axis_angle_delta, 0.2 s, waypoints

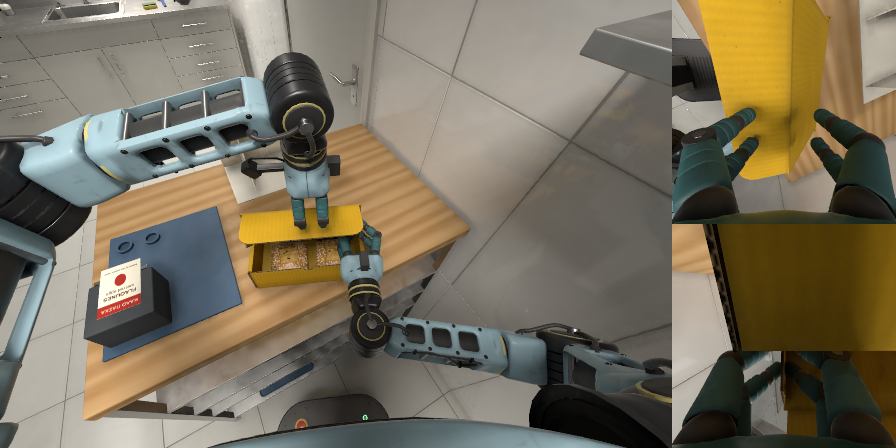R 463 -91 1023, 100 -7 -3, 7 100 3, 0, tips 19 -7 130, 19 6 130, -19 6 130, -19 -7 129. L 451 3 1128, 20 0 -98, 98 -1 20, 60, tips 18 39 131, 19 -37 131, -19 -37 131, -19 39 131. Base. Head -6 52. Camera 128 -9 1481, 61 -7 -79, -11 -99 0

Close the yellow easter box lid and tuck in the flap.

right position: 0.0 0.0 0.1; rotation: 0.37 0.93 0.02 0.1; thumb: 0.0 2.1 -1.2; index: 0.0 -3.1 -2.3; middle: 0.0 -3.1 -2.2; ring: 0.0 3.1 -2.2
left position: 0.6 0.0 -2.9; rotation: 0.51 -0.80 -0.33 0.1; gripper: 6.3; index: 0.0 -0.3 0.0; middle: 0.0 -0.3 0.0; ring: 0.0 0.0 0.0
base: 0.0 0.0 0.0
